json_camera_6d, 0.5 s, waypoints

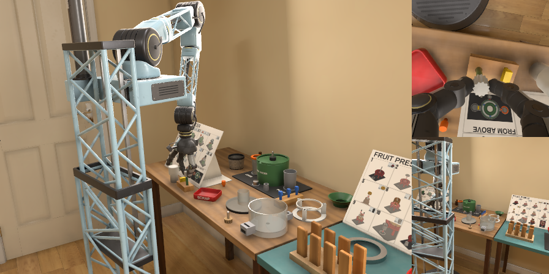R -92 166 1793, 1 96 29, -57 -23 78, 18, tips 0 -21 176, 30 124 157, 0 20 178, -30 124 157. Camera 707, -5 -97 -25
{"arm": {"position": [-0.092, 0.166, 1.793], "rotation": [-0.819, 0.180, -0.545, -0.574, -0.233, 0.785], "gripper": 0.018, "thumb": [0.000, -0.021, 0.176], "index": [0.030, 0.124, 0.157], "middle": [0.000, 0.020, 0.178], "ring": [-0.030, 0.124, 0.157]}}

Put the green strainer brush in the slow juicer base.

{"arm": {"position": [-0.088, 0.133, 1.779], "rotation": [-0.819, 0.184, -0.544, -0.574, -0.241, 0.782], "gripper": 0.001, "thumb": [0.000, -0.003, 0.168], "index": [0.030, 0.111, 0.168], "middle": [0.000, -0.009, 0.165], "ring": [-0.030, 0.110, 0.169]}}
